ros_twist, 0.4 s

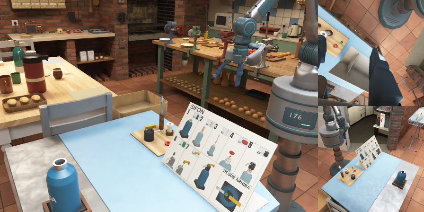R 358 -293 1135, 0 0 -100, 0 100 0, 90. Base. Camera 1507 -29 1496, -79 -46 -40, -51 86 3

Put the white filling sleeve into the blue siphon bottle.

twist: {linear: {x: -0.002, y: -0.023, z: -0.001}, angular: {x: 0.00, y: 0.00, z: -0.04}}
gripper: {position: 0.050}
cmd_vel: {linear: {x: 0.000, y: 0.000}, angular: {z: 0.000}}
